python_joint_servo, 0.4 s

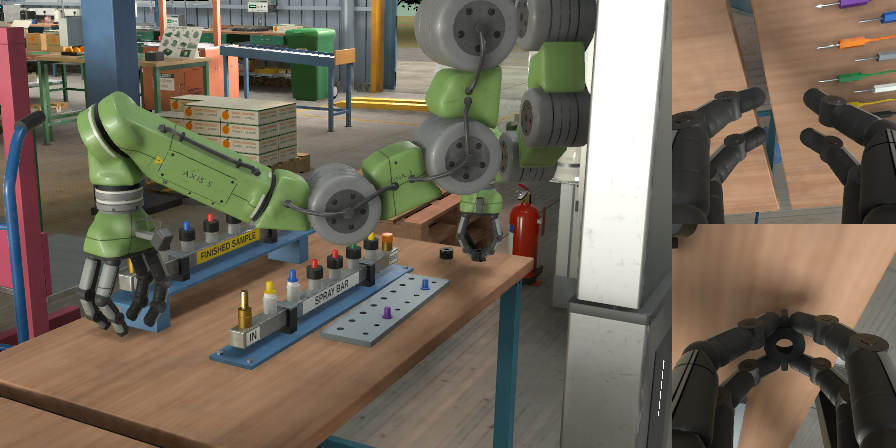R joints 54 -13 59 47 143 112 -108, 322 -534 48, 0 -1 -100, -95 -30 0, 5, tips 19 -10 146, 18 12 146, -18 11 146, -18 -10 145. L joints 41 2 54 61 109 161 -32, 425 494 205, 0 0 -100, 17 99 0, 28, tips 18 22 147, 18 -22 146, -18 -22 147, -18 22 147. Torso joints 794. Base. Camera -379 1342 633, 48 -84 -26, -87 -50 0
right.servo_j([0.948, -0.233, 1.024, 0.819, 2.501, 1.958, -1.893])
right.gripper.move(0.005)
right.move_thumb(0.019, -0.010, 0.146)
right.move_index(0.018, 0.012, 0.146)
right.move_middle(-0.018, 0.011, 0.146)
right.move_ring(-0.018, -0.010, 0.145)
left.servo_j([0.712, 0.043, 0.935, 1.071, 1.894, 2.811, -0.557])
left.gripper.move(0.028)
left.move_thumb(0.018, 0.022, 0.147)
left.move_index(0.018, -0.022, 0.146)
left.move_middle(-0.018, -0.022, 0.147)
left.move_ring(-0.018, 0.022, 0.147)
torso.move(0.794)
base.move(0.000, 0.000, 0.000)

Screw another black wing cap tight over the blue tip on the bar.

right.servo_j([0.692, -0.277, 1.149, 0.844, 2.415, 2.118, -1.939])
right.gripper.move(0.000)
right.move_thumb(0.018, 0.000, 0.142)
right.move_index(0.018, -0.002, 0.140)
right.move_middle(-0.018, -0.003, 0.139)
right.move_ring(-0.018, 0.002, 0.140)
left.servo_j([0.712, 0.041, 0.936, 1.071, 1.894, 2.812, -0.558])
left.move_thumb(0.018, 0.023, 0.147)
left.move_middle(-0.018, -0.022, 0.146)
left.move_ring(-0.018, 0.022, 0.146)
